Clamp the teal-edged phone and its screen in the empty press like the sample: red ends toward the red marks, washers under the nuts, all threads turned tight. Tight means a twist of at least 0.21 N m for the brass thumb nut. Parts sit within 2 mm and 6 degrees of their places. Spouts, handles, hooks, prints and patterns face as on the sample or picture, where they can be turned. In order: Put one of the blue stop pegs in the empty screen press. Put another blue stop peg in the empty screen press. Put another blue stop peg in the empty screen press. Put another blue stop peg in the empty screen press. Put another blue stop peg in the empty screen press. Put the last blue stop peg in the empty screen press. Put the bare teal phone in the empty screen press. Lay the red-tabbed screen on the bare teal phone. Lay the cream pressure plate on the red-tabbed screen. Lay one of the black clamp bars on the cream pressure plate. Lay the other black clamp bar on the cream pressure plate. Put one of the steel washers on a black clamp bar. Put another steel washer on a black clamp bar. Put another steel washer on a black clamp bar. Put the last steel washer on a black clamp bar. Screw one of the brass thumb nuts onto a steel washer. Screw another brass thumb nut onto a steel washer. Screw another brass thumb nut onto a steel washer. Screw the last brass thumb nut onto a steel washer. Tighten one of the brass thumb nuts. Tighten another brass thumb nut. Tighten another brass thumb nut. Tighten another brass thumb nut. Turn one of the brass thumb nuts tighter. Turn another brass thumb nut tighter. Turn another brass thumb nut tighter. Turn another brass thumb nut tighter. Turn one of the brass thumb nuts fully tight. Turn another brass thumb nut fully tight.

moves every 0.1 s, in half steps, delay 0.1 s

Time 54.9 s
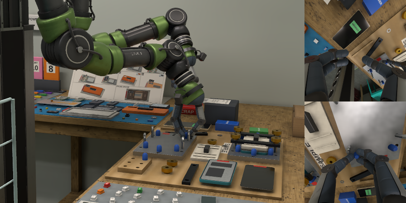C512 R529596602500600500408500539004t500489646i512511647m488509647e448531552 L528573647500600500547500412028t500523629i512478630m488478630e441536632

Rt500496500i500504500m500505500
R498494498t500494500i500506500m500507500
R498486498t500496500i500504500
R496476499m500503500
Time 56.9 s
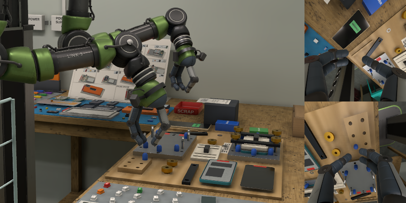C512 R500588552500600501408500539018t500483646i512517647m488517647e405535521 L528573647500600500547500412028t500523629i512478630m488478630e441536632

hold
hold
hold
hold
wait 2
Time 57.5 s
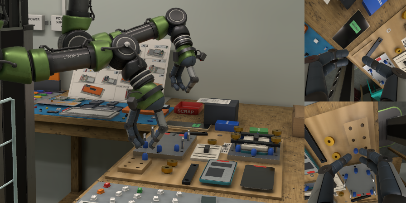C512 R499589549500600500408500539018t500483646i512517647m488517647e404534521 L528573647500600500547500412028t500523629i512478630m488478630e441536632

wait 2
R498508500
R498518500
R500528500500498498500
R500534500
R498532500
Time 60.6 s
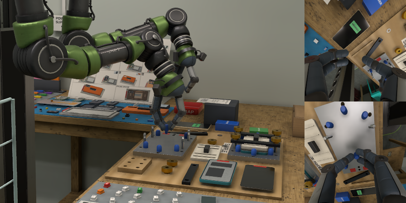C512 R515588595500600499408500538004t500489645i512509647m488510647e436535542 L528573647500600500547500412028t500523629i512478630m488478630e441536632

R521520569
R510520539
hold
hold
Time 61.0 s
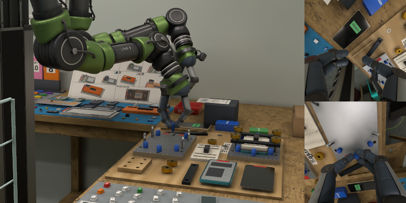C512 R519591609500600499408500539004t500489645i512509647m488510647e444531552 L528573647500600500547500412028t500523629i512478630m488478630e441536632

hold
R498500498
hold
hold
hold
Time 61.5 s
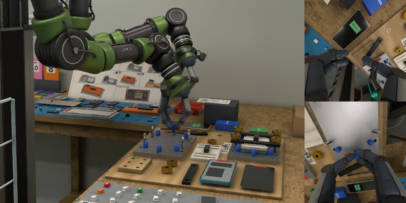C512 R519591609500600500408500539004t500489645i512509647m488510647e444531553 L528573647500600500547500412028t500523629i512478630m488478630e441536632

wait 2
R500504498
R502510498
R502514498
R500516498
R498516498
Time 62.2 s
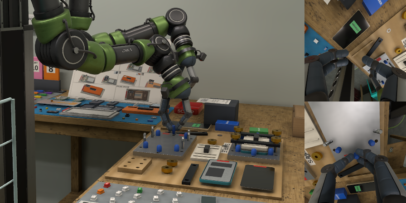C512 R520593609500600500408500538004t500489645i512509647m488510647e445531553 L528573647500600500547500412028t500523629i512478630m488478630e441536632

R498514498
hold
R498504498
hold
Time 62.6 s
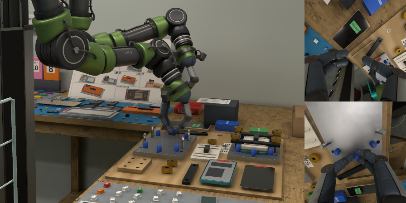C512 R520595609500600500408500539004t500489645i512509647m488510647e445531553 L528573647500600500547500412028t500523629i512478630m488478630e441536632

hold
R498498498t500503499i500498499
Rt500501500i500499500m500499500
Rt500499500i500501500m500501500
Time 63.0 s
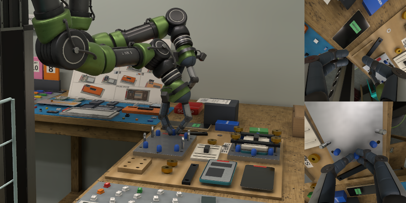C512 R520596609500600500408500539004t500489645i512509647m488510647e445531553 L528573647500600500547500412028t500523629i512478630m488478630e441536632

Rt500498500i500502500m500502500
R498496498t500497500i500504500m500504500
R498494498t500496500i500505500m500505500
R498486498t500496500i500507500m500506500
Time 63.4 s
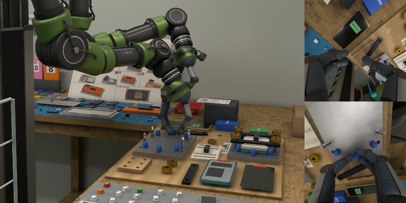C512 R520595609500600500408500539009t500487645i512512647m488513647e445531553 L528573647500600500547500412028t500523629i512478630m488478630e441536632

R498478498i500504500m500503500
R499458494t500490500i500510499m500510499
R503444483500500502500t500482500i500517499m500517499
R513442455500498502500t500475500i500524500m500524500
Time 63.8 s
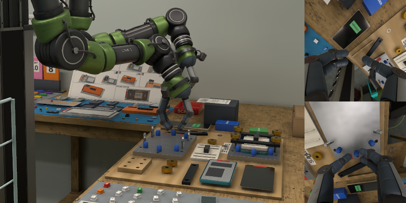C512 R520591609500600500408500539023t500480645i512519647m488520647e445531552 L528573647500600500547500412028t500523629i512478630m488478630e441536632

R522454425500496502500t500474500i500526500m500525500
R530474398500494500500t500482500
R533492379500494500500
R536504371500494500500
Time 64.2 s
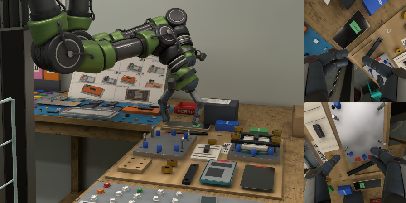C512 R523584599499600500407499537073t500454646i512544647m488544647e443533547 L528573647500600500547500412028t500523629i512478630m488478630e441536632

R537508368500494500500
R539508368500494500500
R539510368500494498500
R540508370500494498500
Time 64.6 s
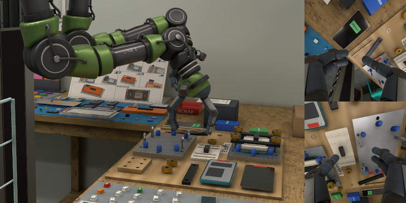C512 R531585574499600501406498533080t500451646i512548646m488547646e440535539 L528573647500600500547500412028t500523629i512478630m488478630e441536632

R537510368500494498500
R537508368500494500500
R538510370500494500500
R536512375498494498500
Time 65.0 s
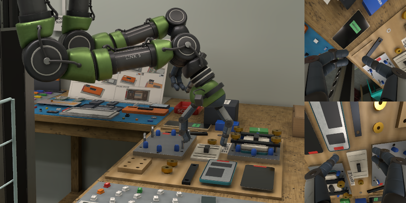C512 R538587552498600501404498529080t500451646i512548646m488547646e438535534 L528573647500600500547500412028t500523629i512478630m488478630e441536632

R534514385498494498500
R524518413
R515518443
R507514470500498498500
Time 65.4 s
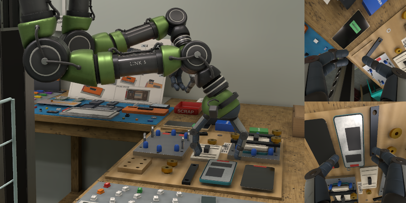C512 R543590535499600501404499526080t500451646i512548646m488547646e441535531 L528573647500600500547500412028t500523629i512478630m488478630e441536632

hold
hold
hold
hold
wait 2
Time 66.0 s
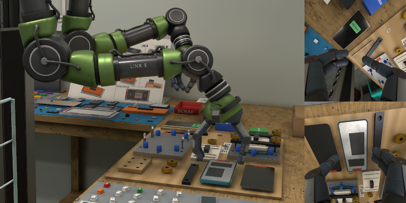C512 R544591532499600501403499526080t500451646i512548646m488547646e441535531 L528573647500600500547500412028t500523629i512478630m488478630e441536632

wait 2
R496508501
R496520501500500502500
R496530501
R498534500
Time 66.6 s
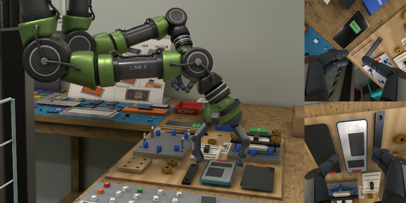C512 R544594532499600501403499526080t500451646i512548646m488547646e441535531 L528573647500600500547500412028t500523629i512478630m488478630e441536632

R498532500
R498524500
hold
hold
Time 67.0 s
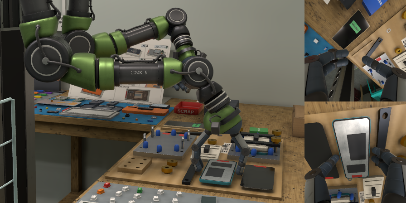C512 R544599532498600501403498526080t500451646i512548646m488547646e442535531 L528573647500600500547500412028t500523629i512478630m488478630e441536632

hold
Rt500504500i500496500m500496500
Rt500505500i500495500m500495500
Ri500495500m500495500
Rt500505500i500495500m500495500
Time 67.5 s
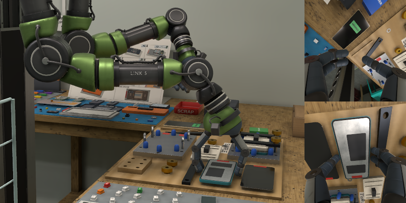C512 R544599532498600501403498526073t500454646i512545646m488544646e442535531 L528573647500600500547500412028t500523629i512478630m488478630e441536632

Rt500505500i500495500m500495500
Rt500500499i500499500m500499500
Rt500505500i500496500m500496500
Rt500511499i500492500m500492500
Rt500515498i500490499m500489499
Ri500490499
Rt500515498i500488499m500488499
Rt500514499
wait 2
R498488498
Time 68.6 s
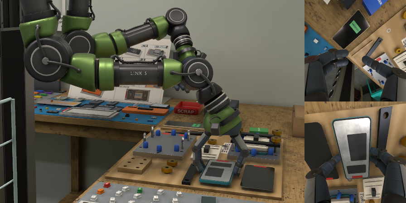C512 R544599532498600501403498526068t500457645i512542647m488542647e442535531 L528573647500600500547500412028t500523629i512478630m488478630e441536632

R498472500
R496448503
R493430507
R482434527
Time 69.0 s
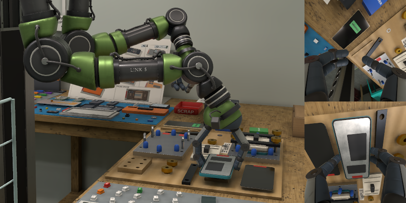C512 R544594532499600501403498526068t500457645i512542647m488542647e441535531 L528573647500600500547500412028t500523629i512478630m488478630e441536632

R470452551
R454472580
R444486602
R437494614
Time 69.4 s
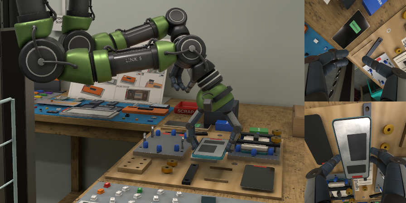C512 R540587540499600501403499526068t500457645i512542647m488542647e438536531 L528573647500600500547500412028t500523629i512478630m488478630e441536632

R434498618
R432500618500500500500
R434498620
R432498620
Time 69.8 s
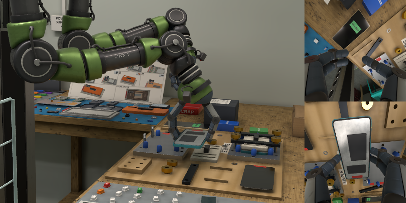C512 R528586562499600500403499526068t500457645i512542647m488542647e432536533 L528573647500600500547500412028t500523629i512478630m488478630e441536632

R434500618
R437502610
R445508596
R461516569
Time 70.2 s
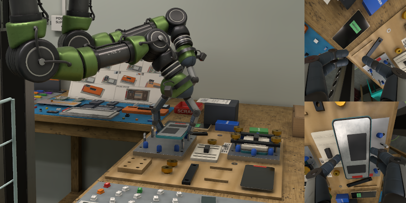C512 R517586581499600500403499526068t500457645i512542647m488542647e431536535 L528573647500600500547500412028t500523629i512478630m488478630e441536632

R476524540
R489518518
R495510505
hold
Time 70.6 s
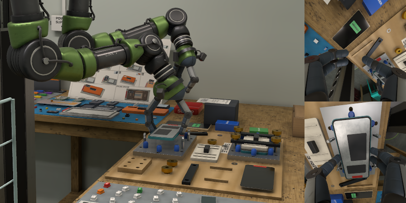C512 R513590588499600500403499526068t500457645i512542647m488542647e432536536 L528573647500600500547500412028t500523629i512478630m488478630e441536632

hold
hold
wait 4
R498506498
R498514498
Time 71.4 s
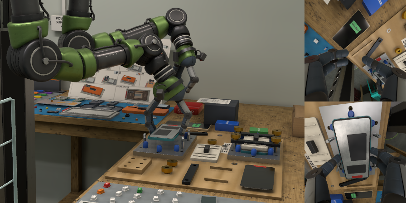C512 R513590588499600500403499526068t500457645i512542647m488542647e431536536 L528573647500600500547500412028t500523629i512478630m488478630e441536632

R498522498
R498522498
R498522498
R498520498
